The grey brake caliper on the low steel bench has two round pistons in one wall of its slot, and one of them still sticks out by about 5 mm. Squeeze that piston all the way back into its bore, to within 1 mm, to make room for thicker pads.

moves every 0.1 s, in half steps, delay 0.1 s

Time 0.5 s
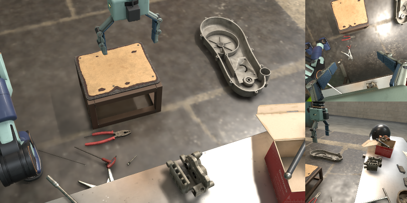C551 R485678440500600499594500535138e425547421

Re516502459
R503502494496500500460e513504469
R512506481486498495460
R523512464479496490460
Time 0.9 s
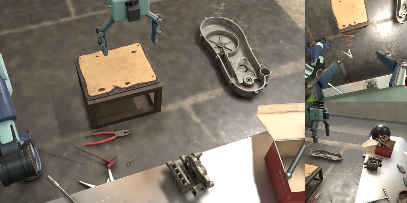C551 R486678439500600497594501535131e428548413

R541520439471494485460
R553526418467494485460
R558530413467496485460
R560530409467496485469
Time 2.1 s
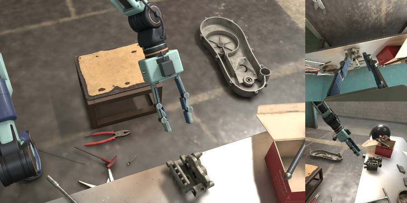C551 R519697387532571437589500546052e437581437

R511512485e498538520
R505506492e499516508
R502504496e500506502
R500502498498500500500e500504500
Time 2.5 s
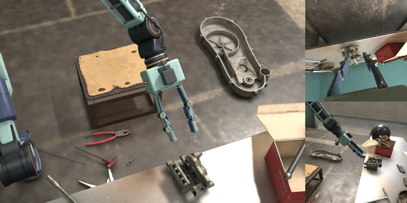C551 R522700384536565433588500548052e437590440

hold
hold
R501510490
R504524478
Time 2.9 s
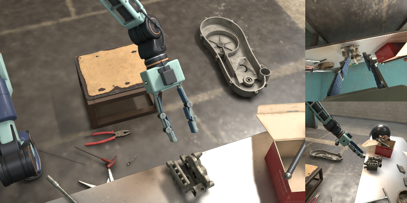C551 R522701383536564432588500548052e437592440

R511534467
R515536465502500498500
R515534467
R515528471
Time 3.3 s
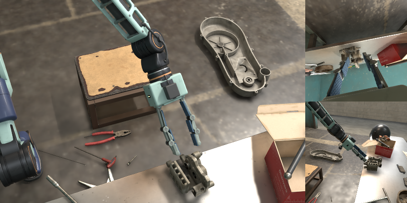C551 R524707377536564433588500547052e440597437

R512522477500500500500
R508516483500500500496
R507510491
R505506492500500500463
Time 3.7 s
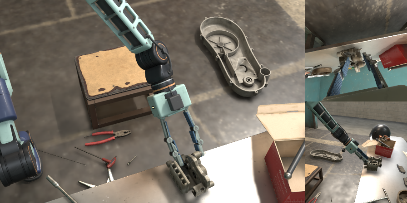C551 R527712372536564433588500547049e442602433

R502504496
hold
R504500502
hold
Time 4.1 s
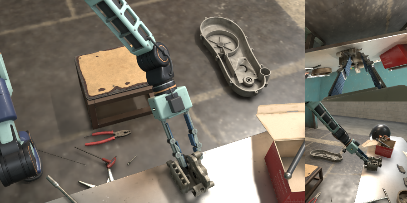C551 R527712371536564432588500547037e443603432

R504500502
hold
hold
R502500502500500498515
hold
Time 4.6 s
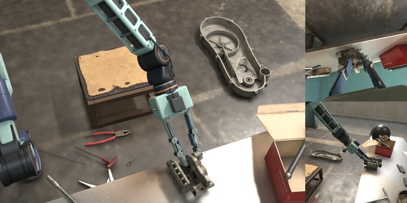C551 R527712372536564432588500547033e443604432

hold
R500500498
hold
hold
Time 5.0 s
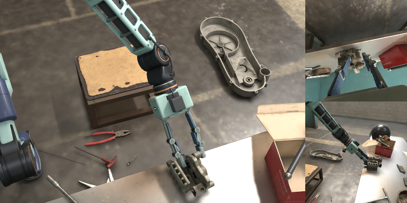C551 R528712372536564432588499547048e443604432

R496494506
R490482517
R483462535
R473442554
R471430560
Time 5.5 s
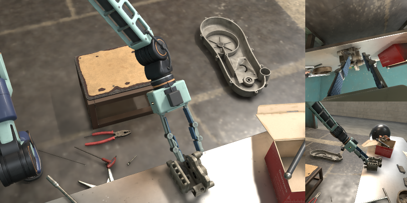C551 R526708376536564433588499547048e441599436

R474430550500500502500e472426524
R481444531e484440505
R490460517e490460499
R495478508e494480499
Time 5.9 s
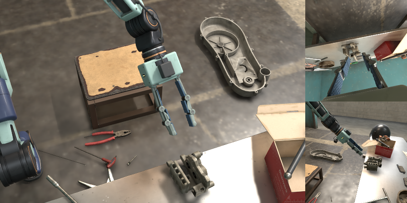C551 R520694386537565433588499548048e435584441

Re498494500
hold
hold
R500500500
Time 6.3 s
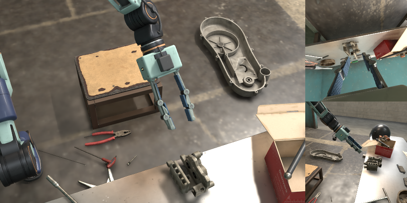C551 R519691387536565433588500547048e434582441

hold
hold
hold
hold
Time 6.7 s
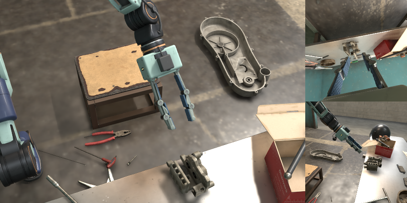C551 R519691387536564433588500547048e434582441

hold
hold
hold
hold
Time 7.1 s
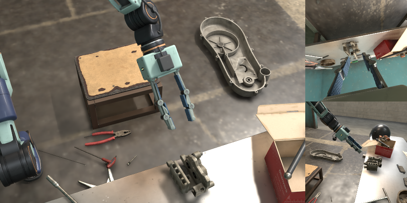C551 R519691387536564433588500547048e434582441

done
